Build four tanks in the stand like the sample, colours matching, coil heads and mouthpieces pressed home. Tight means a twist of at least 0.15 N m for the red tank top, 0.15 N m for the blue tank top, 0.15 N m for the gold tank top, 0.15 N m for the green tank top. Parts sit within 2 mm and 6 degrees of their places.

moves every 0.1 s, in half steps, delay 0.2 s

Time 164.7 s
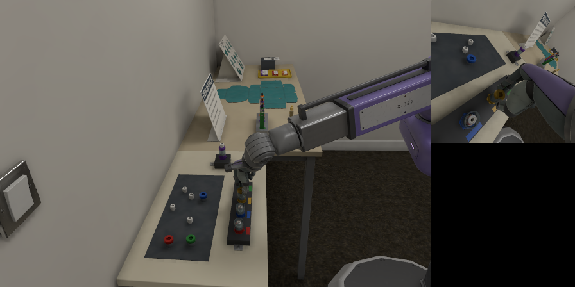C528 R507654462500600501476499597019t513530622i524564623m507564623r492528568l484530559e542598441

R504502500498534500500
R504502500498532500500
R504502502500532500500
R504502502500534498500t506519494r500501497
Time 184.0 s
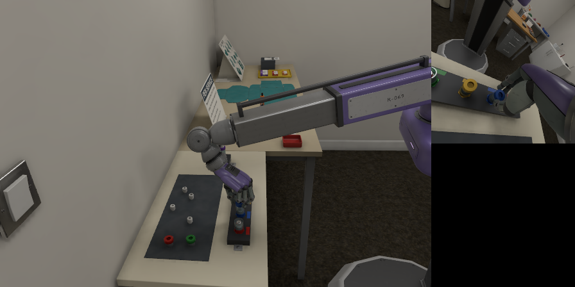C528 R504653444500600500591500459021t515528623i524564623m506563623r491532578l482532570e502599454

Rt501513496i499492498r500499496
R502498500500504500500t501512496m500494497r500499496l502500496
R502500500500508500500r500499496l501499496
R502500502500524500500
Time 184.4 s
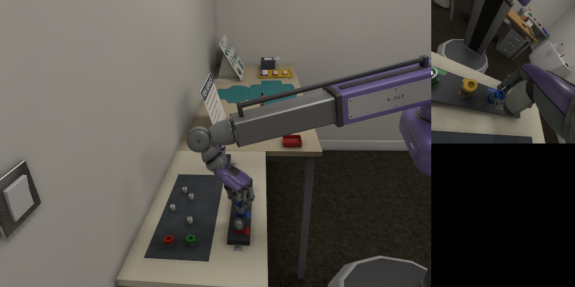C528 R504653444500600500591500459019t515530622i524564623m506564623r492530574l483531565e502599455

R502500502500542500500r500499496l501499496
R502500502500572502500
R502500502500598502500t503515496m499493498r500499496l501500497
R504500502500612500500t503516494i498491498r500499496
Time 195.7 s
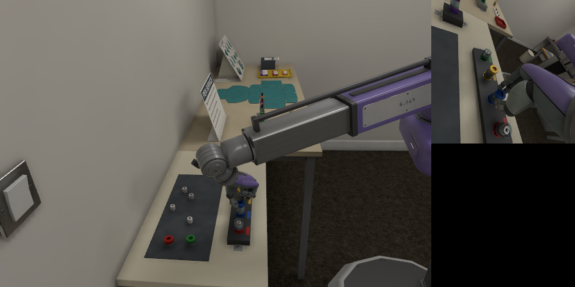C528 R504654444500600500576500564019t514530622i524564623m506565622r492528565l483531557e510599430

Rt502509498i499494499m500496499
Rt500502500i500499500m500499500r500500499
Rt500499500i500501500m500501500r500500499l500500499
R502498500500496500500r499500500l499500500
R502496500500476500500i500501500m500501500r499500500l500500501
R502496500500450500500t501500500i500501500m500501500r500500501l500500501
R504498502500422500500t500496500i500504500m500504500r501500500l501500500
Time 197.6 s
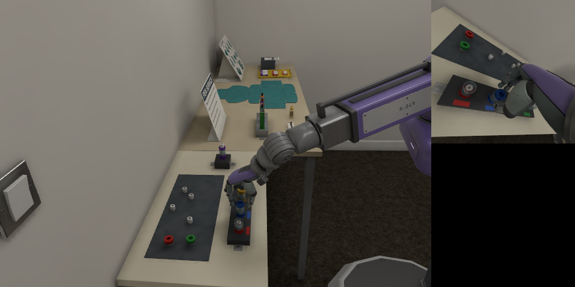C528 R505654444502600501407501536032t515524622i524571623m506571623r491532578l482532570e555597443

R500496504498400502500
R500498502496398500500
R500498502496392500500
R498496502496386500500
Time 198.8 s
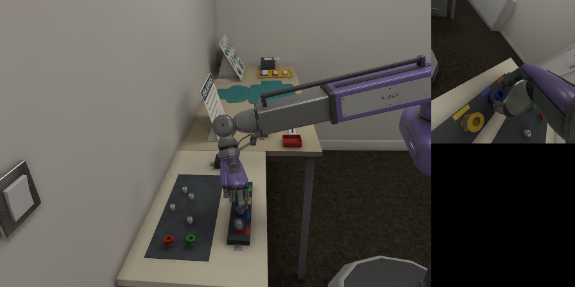C528 R504654444499600500529501404032t515524622i524571623m506571623r491532578l482532570e518598469

R502496500500412498500
R500496502500438498500
R500496500502468498500
R502496500
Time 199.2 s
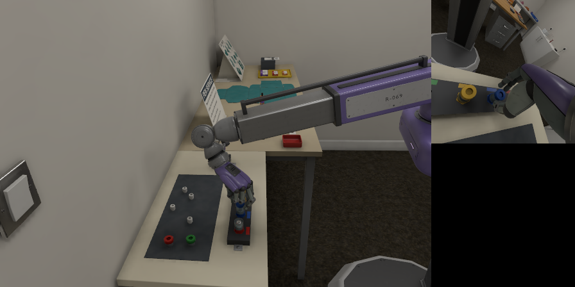C528 R504654444499600499585501447032t515524622i524571623m506571623r491532578l482532570e504599458

hold
hold
Rt500502500i500496500m501499500
Rt500506500i500493500m501495500
Ri500493500
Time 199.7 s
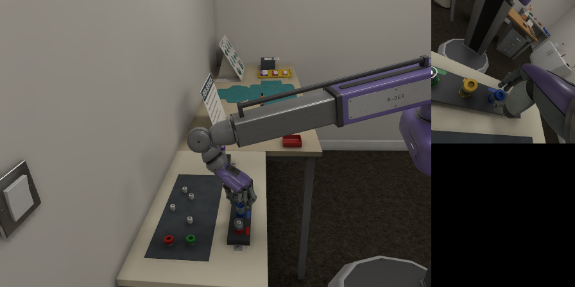C528 R504653444500600500591500460032t515524622i524571623m506571623r491532578l482532570e502599454

Rt500505500i500492499m500495500
Rt500500499i499498500m500495500
Rm500495500
Ri499499500m500495500
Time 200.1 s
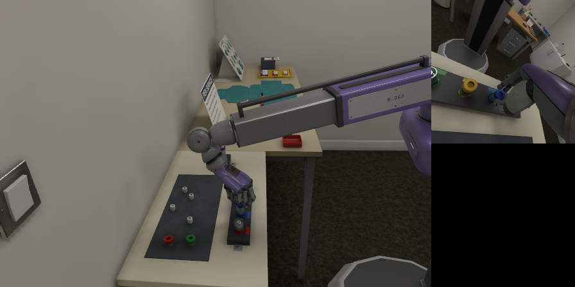C528 R504653444500600500591500459022t515528623i525564623m507566623r491532578l482532570e502599454

Rt501508498i500495499m499499499r500499499
Rt501513497i499493499m499497498r500499496l501499497
Rt501514497l502499496
Rt501512497i499493499m500495498r500499496
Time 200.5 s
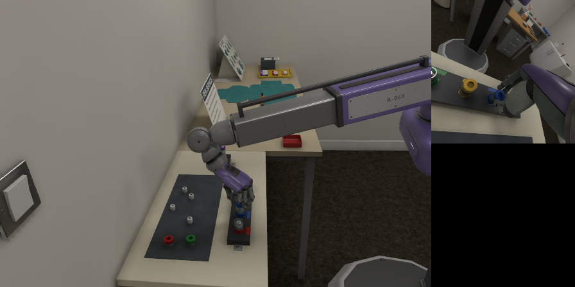C528 R504653444500600500591500459021t515527622i524564623m507563623r491532578l482532570e502599454

R502498502498504500500r500499496l502500496
R502500502498508500500r500499496l501499496
R502500502500524500500t501512496r500499496l501499496
R502500500500542500500r500499496l501499496
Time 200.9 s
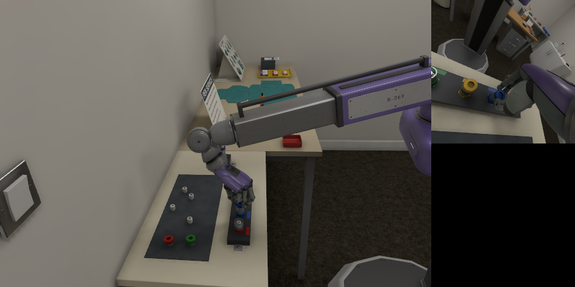C528 R504653444500600500591500459019t515529622i524563623m506564623r492530574l483531566e502599455

R502500500500570500500t502513496i498493499m500494498r500499496l501500497
R502500502500594500500t502515495i498492498m500493497r500499496l501500497
R502500502500610500500r500499496
R502500502500614502500i499491498r500500496l500501498
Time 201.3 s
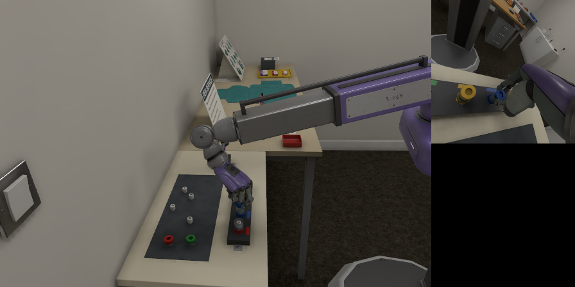C528 R504654444500600500571500430019t514529622i524563623m506564623r492529569l484530560e508599464

R502500502500616502500t503515495r500500496
R504500502500614502500
R502500502500616502500
R502500502500614502500
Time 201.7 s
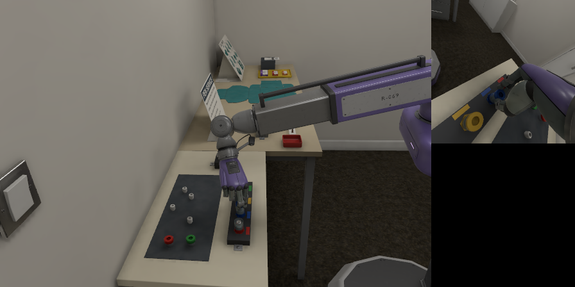C528 R504654444501600501512501401018t514530622i524563623m506564622r492529566l483531557e522598471

R504500502500614502500
R504500502500612502500
R504500500502610504500
R502500500502606502500
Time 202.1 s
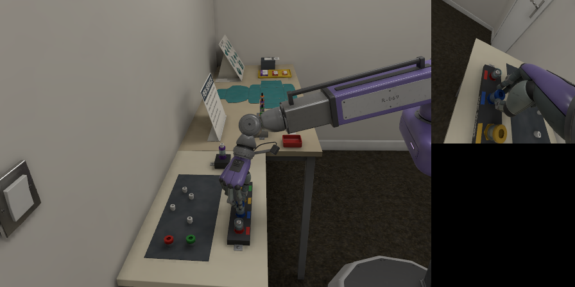C528 R504654444502600500431501427018t514530622i525563623m507564622r492529565l483531557e547598466

R502500500502604502500
R502500500502600502500
R502500500502600502500
R502500500502606500500
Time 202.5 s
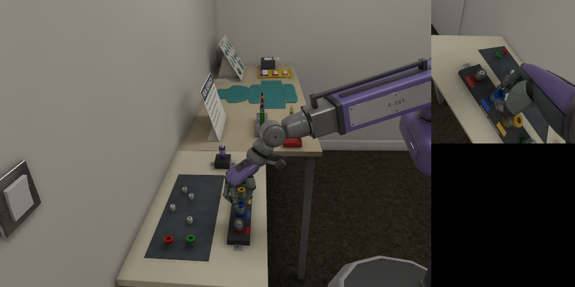C528 R504654444501600499402501482018t514530622i525563623m507564622r492529565l483531557e555597456

R500500502502614500500
R500500502504616500500
R502500502504614500500
R502500500502612498500
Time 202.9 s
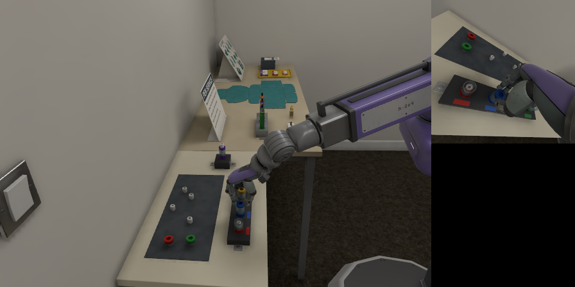C528 R504654444501600498414501551018t514530622i525563623m507564622r492528565l483531557e554597440

R502500500502606498500
R500500500502588498500
R502500500502560498500
R502500500502532498500t504515496i498491498r500500498
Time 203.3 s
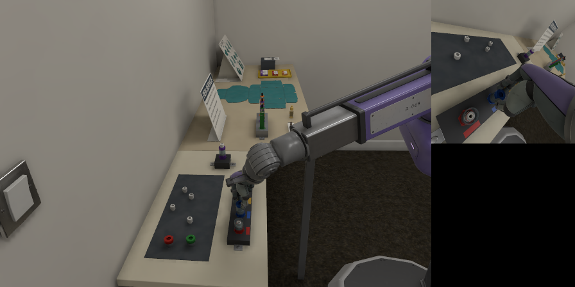C528 R504654444499600499480501598018t514530622i525563623m507564622r492528565l483531557e536598426

hold
R502500500500502498500
hold
Rt504512496i498493498m499494498
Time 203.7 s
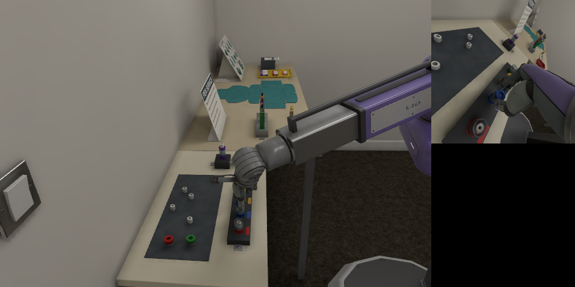C528 R504654444499600500500500600018t514530622i525562623m507564622r492528565l483531557e532599425

R502498500t501505499i499497500m500498500r500500499
Rt500499500i500499500m500501500r500500501l500500501
R502498502i501500500r499500500l500500501
R502498502500498500500t500499500i500501500m500501499r500500499l501500500
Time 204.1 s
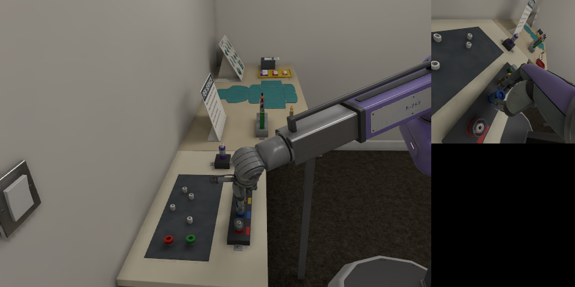C528 R504654444500600500500500600019t514530622i524563623m506564623r492528565l483531557e532598425

R502498502500484500500t500499500r500500499l500500499
R502498500500468500500t500497500i499502500m500503500
R502496500500448500500t500494500i499508500m500506501r500500503l500500502
R502496500500434500500t501496500i499507500r499501506l500501505
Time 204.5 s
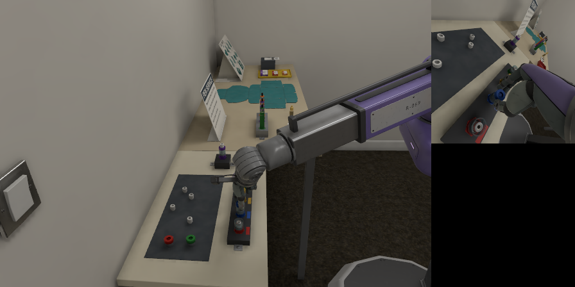C528 R504654444500600500493500600023t514527622i525565623m506566622r492528565l483531556e533598425

R502498502500436500500i500504499m500502500l500501510
R502498502500450502500t501501500l500500506
R502498502500470502500r500502505l500499507
Rr500502505l500500505
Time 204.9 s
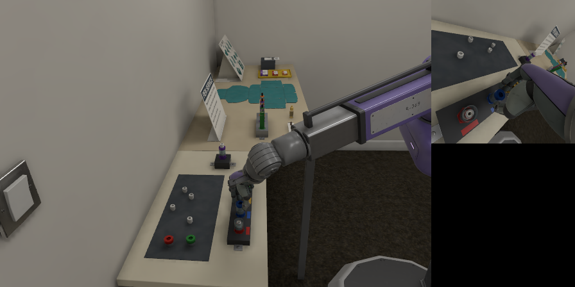C528 R504654444501600500455500589033t515523622i524571623m506571623r492529571l483531563e542598428

Rr500501503
Rr500501503l500501502
Rl500501502
Rt500504499m500497500l500501503
Rt500506499i499498500m500496500
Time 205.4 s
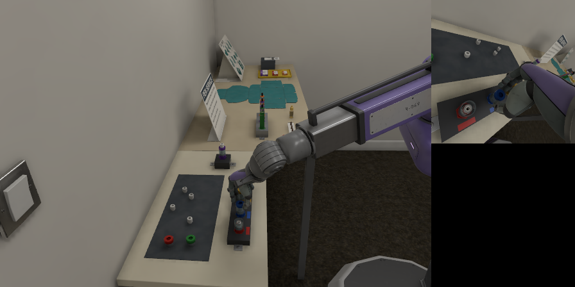C528 R504653444500600500447500585031t515524622i524571623m506571623r492532578l482532569e546598430

Rt500505500m500496500
Rt500504500i500498500m500496500
Rt500503500i500498500m500496500
Rt500498500m500498500
Ri500498501m500501500
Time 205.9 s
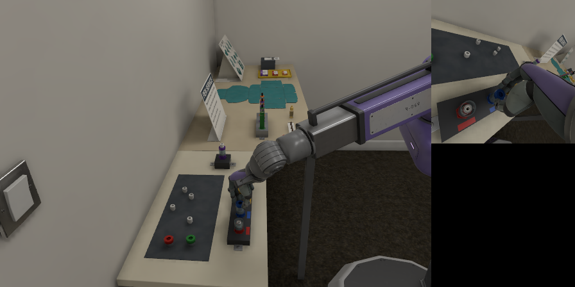C528 R504653444500600500447500585023t515529622i524569623m506566623r492532578l482532570e546598430

Ri500498501
Ri500496500
Ri500493499
Ri500492499
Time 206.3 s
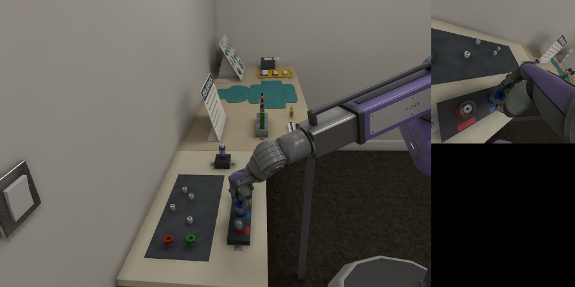C528 R504653444500600500447500585024t515527622i524567623m506566623r492532578l482532570e546598430

Rt500502500i500498500m500499500
Rt501509498i499498500m500496499r500499498l500500499
Rt502512497i499498500m500495499r500499496l501499496
R502500500t501511497i499495499m500495498l502499496
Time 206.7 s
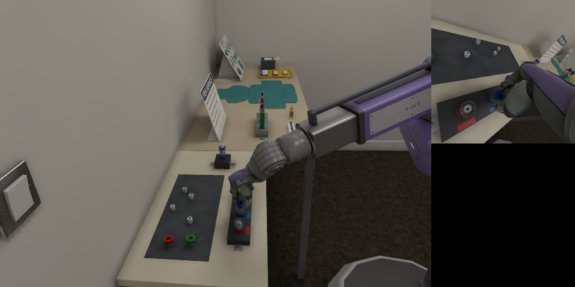C528 R504653444500600500447500585023t515526622i524563623m506566623r492532578l482532570e546598430

R502502502500504500500t501512496i499493498m500495498r500499496l502500496
R502502502500512500500t501513496i499491498m499494498r500499496l502500496
R502502502500522500500t502513496r500499496l501499496
R502502500500530500500t502515496i498490498m499493498r500499496l501499496
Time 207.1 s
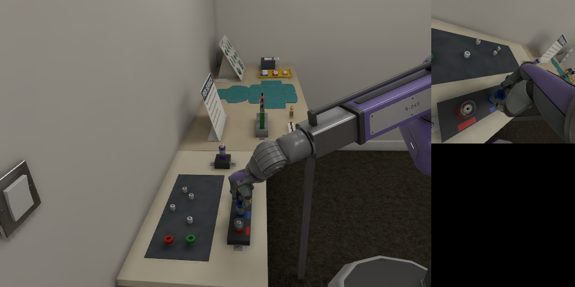C528 R504654444500600500449500586019t515529621i524563623m507564622r492531574l483531565e545598430

R502502500500532500500t503517494m500492497r500499496l500499496
R502500500498532500500t504519493i498489497m500491496r500499496
R502500502498532500500r500499496l500500498
R504502500500534500500r500499496l500501498
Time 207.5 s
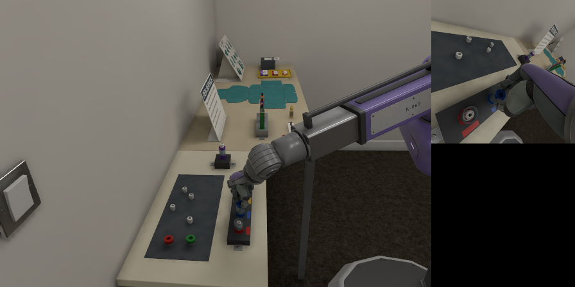C528 R504654444500600500466499594018t513530621i524563623m506564622r492529570l484530560e540598427

R504500500500534500500r500500496
R502500500500532498500
R502500500500532498500
R502500500500534500500r500500497l501500500
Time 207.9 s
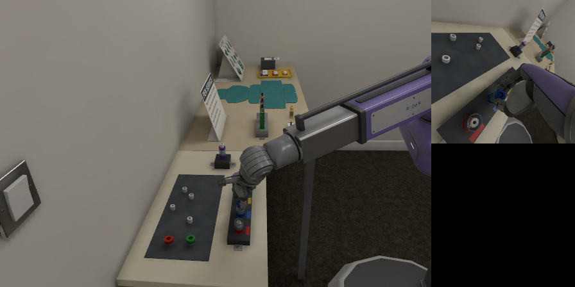C528 R505654444499600500487500599018t514530621i525563623m506564622r492529566l483531557e535598425

R504500500500534500500
R504500500500530500500
R504500500498522500500
R502500500498516500500t507518494i497489497
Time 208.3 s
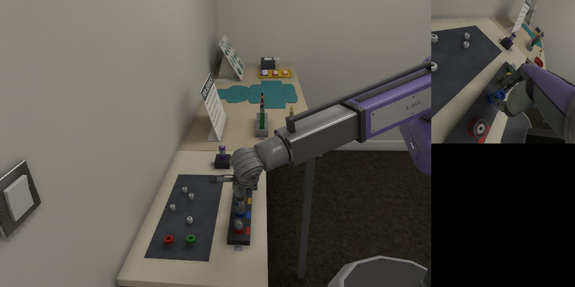C528 R505654444500600500509500600018t513530621i525563623m506565622r492529564l483531556e529599424

R502500500500512498500
R504500500500512498500
R504500500500512500500
R504500500500512500500
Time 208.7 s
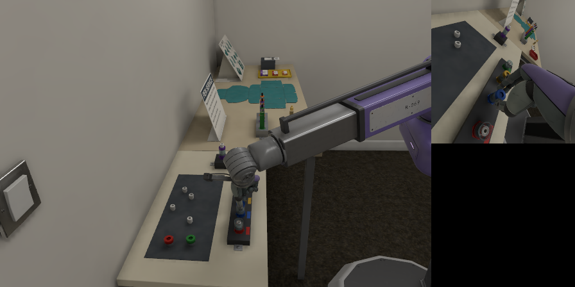C528 R504654444500600500518500598018t513530621i524563623m506565622r492529564l484531556e527599424

R504500500500512500500
R502498502500496500500
hold
Rt508519493i498488497
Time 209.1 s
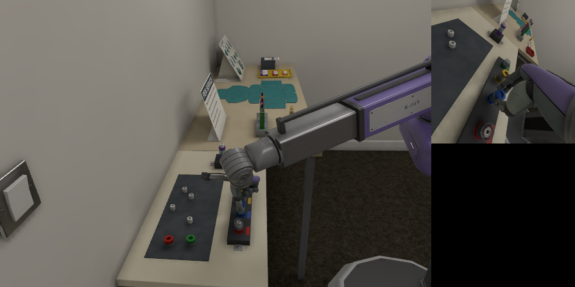C528 R505654444500600501526499597019t513530621i524563623m506565622r492529564l484531556e525599424

hold
hold
R502500500498490500500t504511497i498494498m500495498r500500499
R502500500498478500500t499501500i499500500m500499500r500500499l500500501
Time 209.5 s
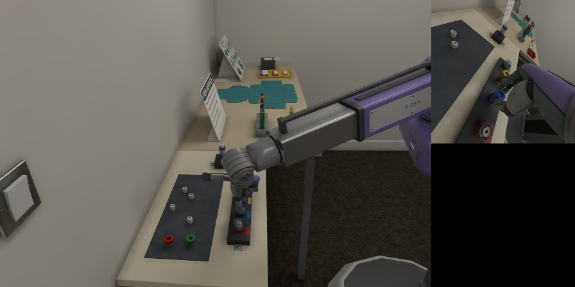C528 R505654444500600501521499598019t514530622i524562623m506565622r492529564l484531556e526599424

R502500500498476500500t499500500i500501500m500501500r499500500l499500500
R502498502500482500500t499499500r499500500l501500500
Ri500501500m500501500r500500499l501500500
Rt500499500m500501500r501500500l501500500
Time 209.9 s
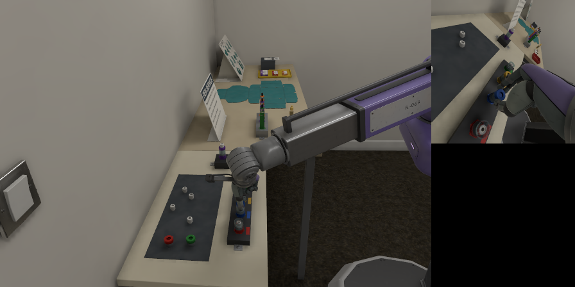C528 R505654444500600500508500600022t514528622i524565623m506566622r492529565l483531556e529598424

Rt500496500i500504500m500505500
R500496500t501492499i499510499m500508500r500500504l500499505
R502488500t501493500i500509500m500507500r499502509l499500509
R502480502l499500507
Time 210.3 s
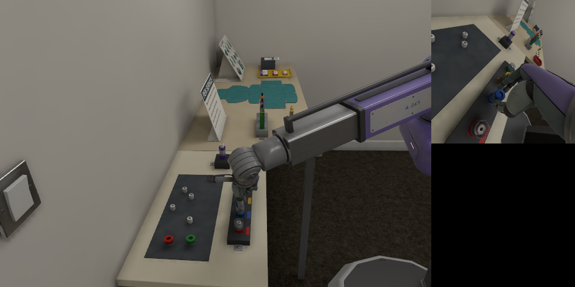C528 R505654444500600500507500600027t514526622i524567623m506569622r493529565l483531556e530598424

R502472502i500502500m500502500r499501505l499502509
R502468502r499501505l500502507
R502476500r499501503
Rr500501503
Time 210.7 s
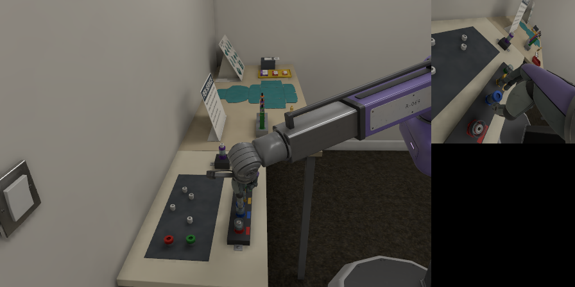C528 R504649444500600500507500600040t514520622i524575623m506575623r492530575l482531568e530595424

hold
Rl500501501
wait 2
R492498497500490502500
R479498492500478502500
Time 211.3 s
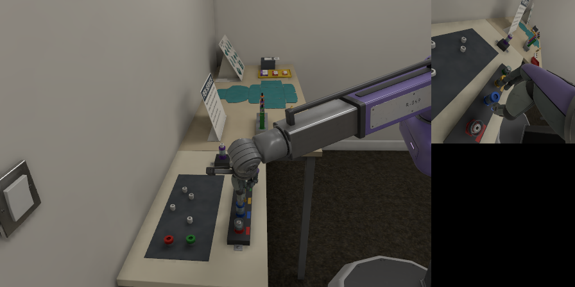C528 R504648444500600500507500600040t515520622i524575623m506575623r492531578l482532570e530593424

R458498481500458500500
R439498471500440500500
R416498460500418500500
R401498453498402502500
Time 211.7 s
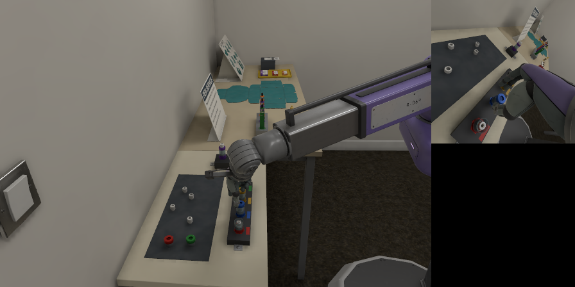C528 R499648442500600500487500599040t515520622i524575623m506575623r492531578l482533570e530594423

R393498448498394502500
R391498448500392504500
R391502448500392504500
R393508450498394504500
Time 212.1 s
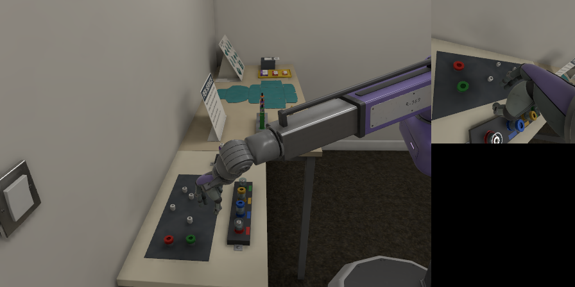C528 R479648432501600500430501571040t515520622i524575623m506575623r492531578l482533570e525593423

R404526455498404504500
R419542465498420504500
R444542476498444504500
R465530486498466502500
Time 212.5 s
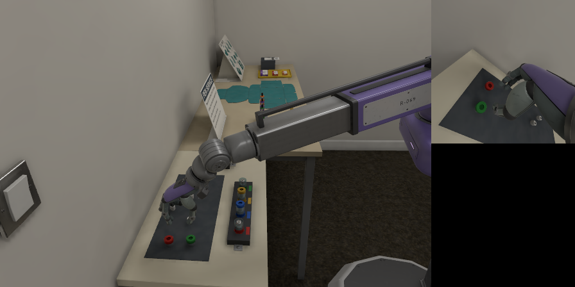C528 R457653422501600501400501505040t515520622i524575623m506575623r492531578l482533570e509598430

R485516492498482502500
hold
hold
hold
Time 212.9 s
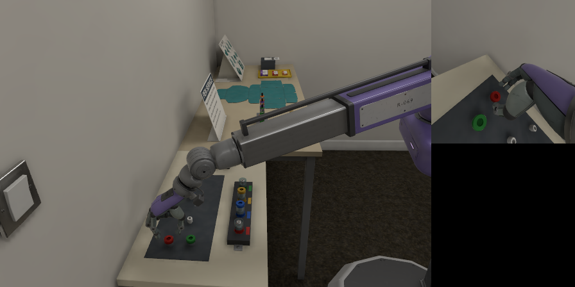C528 R452658420500600500401500489040t515520622i524575623m506575623r492531578l482533570e503602432

hold
R502506502t500503500i500498500m500497500
R502514500t500505500i500496500m500496500
R502518500m500496500
R502516500t500504500i500497500m500496500
